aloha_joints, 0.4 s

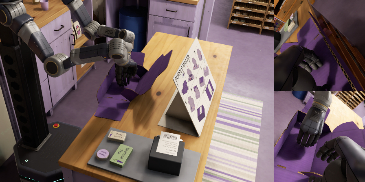R joints 10 55 -15 57 50 -104 -70, 569 -121 1037, -5 -2 -100, 7 100 -2, 44, tips 15 17 124, 21 76 126, 4 76 125, -13 77 122, -28 78 109. L joints 15 34 -41 74 52 -74 -66, 518 15 918, 17 -1 -99, -6 100 -2, 42, tips 15 -17 124, 21 -75 125, 4 -75 125, -12 -76 122, -27 -78 109. Torso joints 687. Base. Camera 983 -1215 1810, -24 77 -59, 94 33 4
[0.256, 0.598, -0.715, 1.290, 0.905, -1.298, -1.153, 0.44, 0.015, -0.017, 0.124, 0.021, -0.075, 0.125, 0.004, -0.075, 0.125, -0.012, -0.076, 0.122, -0.027, -0.078, 0.109, 0.166, 0.964, -0.258, 0.998, 0.875, -1.822, -1.213, 0.46, 0.015, 0.017, 0.124, 0.021, 0.076, 0.126, 0.004, 0.076, 0.125, -0.013, 0.077, 0.122, -0.028, 0.078, 0.109, 0.687, 0.000, 0.000, 0.000]

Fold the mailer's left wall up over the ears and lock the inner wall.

[0.257, 0.584, -0.715, 1.266, 0.910, -1.284, -1.169, 0.45, 0.025, -0.017, 0.125, 0.021, -0.075, 0.126, 0.004, -0.075, 0.125, -0.012, -0.076, 0.122, -0.028, -0.079, 0.109, 0.142, 1.006, -0.278, 0.849, 0.869, -1.755, -1.333, 0.46, 0.015, 0.017, 0.124, 0.021, 0.076, 0.125, 0.004, 0.077, 0.125, -0.013, 0.077, 0.122, -0.028, 0.078, 0.110, 0.686, 0.000, 0.000, 0.000]
